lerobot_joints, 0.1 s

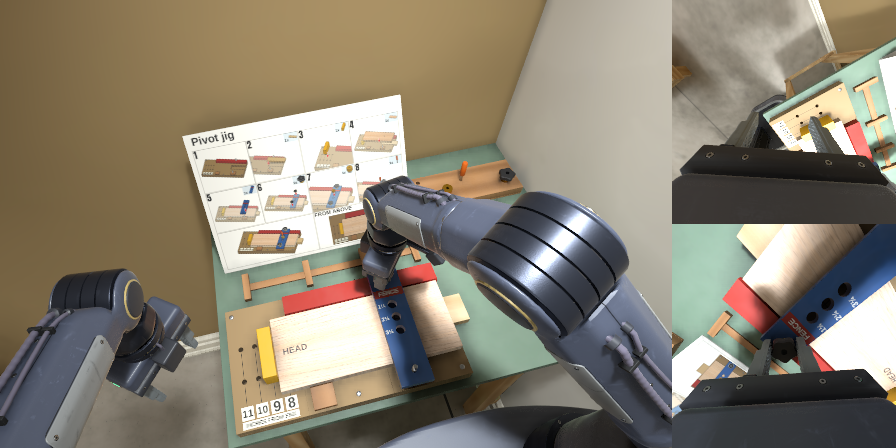R joints -59 63 -45 92 28 50 139, 450 28 939, 0 0 -100, -77 64 0, 34. L joints 99 23 88 114 -46 69 -119, 329 393 1040, 0 0 -100, 81 -59 0, 73. Torso joints 578. Base. Camera 81 178 1673, 57 -10 -82, -23 -97 -4
{"right_j1.pos": -59.3, "right_j2.pos": 62.5, "right_j3.pos": -44.5, "right_j4.pos": 92.1, "right_j5.pos": 28.5, "right_j6.pos": 49.8, "right_j7.pos": 138.9, "right_grip.pos": 31, "left_j1.pos": 99.1, "left_j2.pos": 22.7, "left_j3.pos": 88.5, "left_j4.pos": 113.8, "left_j5.pos": -46.2, "left_j6.pos": 68.6, "left_j7.pos": -118.6, "left_grip.pos": 66, "t1.pos": 578.0, "forward.pos": 0.0, "left.pos": 0.0, "turn_left.pos": 0.0}

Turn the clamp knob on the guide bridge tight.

{"right_j1.pos": -60.2, "right_j2.pos": 63.2, "right_j3.pos": -46.0, "right_j4.pos": 92.2, "right_j5.pos": 30.2, "right_j6.pos": 50.4, "right_j7.pos": 144.4, "right_grip.pos": 40, "left_j1.pos": 99.1, "left_j2.pos": 22.7, "left_j3.pos": 88.4, "left_j4.pos": 113.8, "left_j5.pos": -46.2, "left_j6.pos": 68.6, "left_j7.pos": -118.6, "left_grip.pos": 66, "t1.pos": 578.1, "forward.pos": 0.1, "left.pos": 0.1, "turn_left.pos": 0.0}
